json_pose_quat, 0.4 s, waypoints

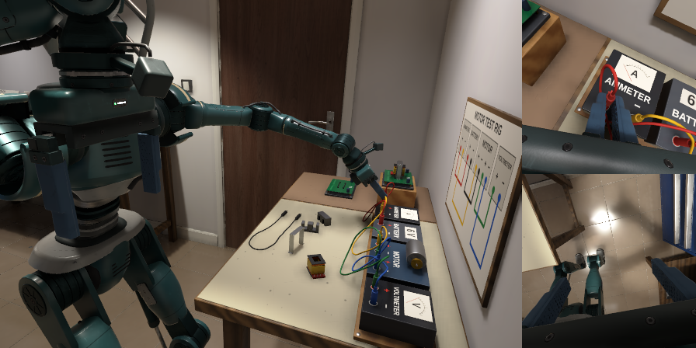R 375 -314 357, 0 0 -100, 0 -100 0, 110. L 661 494 103, 64 17 -75, 25 -97 -1, 10. Base. Camera 639 -561 500, -34 88 -32, 93 36 1
{"right": {"position": [0.375, -0.314, 0.357], "rotation": [0.000, -1.000, 0.000, 0.000], "gripper": 0.110}, "left": {"position": [0.661, 0.494, 0.103], "rotation": [0.048, -0.928, -0.115, -0.352], "gripper": 0.010}, "base": [0.000, 0.000, 0.000]}

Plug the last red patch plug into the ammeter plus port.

{"left": {"position": [0.661, 0.494, 0.099], "rotation": [0.081, -0.912, -0.200, -0.349], "gripper": 0.000}}
